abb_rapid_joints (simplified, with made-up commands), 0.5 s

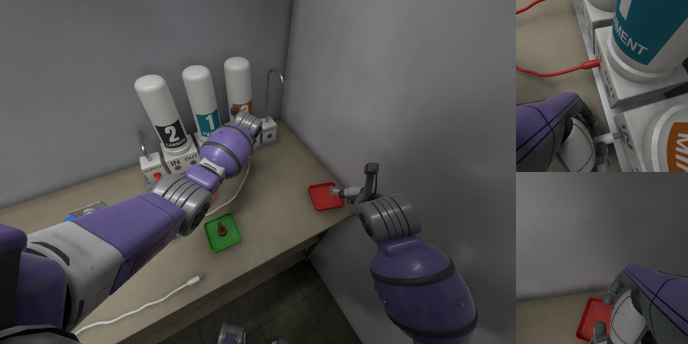R joints 22 22 -22 124 -1 -81 113, 473 -131 131, 50 56 -66, 47 -82 -34, 15, tips 17 26 106, 17 68 108, 6 43 74, -10 40 66. L joints 60 4 -18 51 0 -80 160, 638 191 30, 68 -17 -71, 53 -56 64, 1, tips 17 -35 106, 18 -58 108, 6 -45 62, -10 -43 55. Torso joints 485. Base. Head 14 52. Camera 130 18 589, 60 15 -79, 24 -97 0
T_ROB_R: MoveAbsJ [21.7,21.9,-22.5,123.9,-0.9,-80.6,112.9], v10, fine, tool0;
T_ROB_R: g_MoveTo 15.2;
T_ROB_R: Set_thumb [17.2,25.5,106.1];
T_ROB_R: Set_index [17.1,68.0,107.6];
T_ROB_R: Set_middle [6.3,43.5,73.8];
T_ROB_R: Set_ring [-9.8,40.0,66.0];
T_ROB_L: MoveAbsJ [59.9,3.8,-18.1,51.0,0.2,-79.6,160.1], v10, fine, tool0;
T_ROB_L: g_MoveTo 0.9;
T_ROB_L: Set_thumb [17.5,-35.5,105.7];
T_ROB_L: Set_index [18.4,-57.8,107.6];
T_ROB_L: Set_middle [6.2,-45.1,62.2];
T_ROB_L: Set_ring [-10.0,-43.1,55.4];
Set_torso [485.2];
Set_base [0.0,0.0,0.0];
Set_head [13.9,52.1];

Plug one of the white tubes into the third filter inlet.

T_ROB_R: MoveAbsJ [21.7,22.0,-22.4,123.9,-0.9,-80.6,112.9], v10, fine, tool0;
T_ROB_R: g_MoveTo 15.3;
T_ROB_R: Set_thumb [17.1,25.6,106.0];
T_ROB_R: Set_index [17.1,67.9,107.6];
T_ROB_R: Set_middle [6.3,43.5,73.9];
T_ROB_R: Set_ring [-9.8,40.0,66.1];
T_ROB_L: MoveAbsJ [58.6,3.7,-18.2,53.5,-0.3,-80.7,160.6], v20, fine, tool0;
T_ROB_L: g_MoveTo 0.4;
T_ROB_L: Set_thumb [22.5,-62.8,86.7];
T_ROB_L: Set_index [25.5,-31.4,85.6];
T_ROB_L: Set_middle [6.2,-45.1,62.7];
T_ROB_L: Set_ring [-10.0,-43.1,55.9];
Set_base [0.0,0.1,0.0];
Set_head [13.8,51.9];
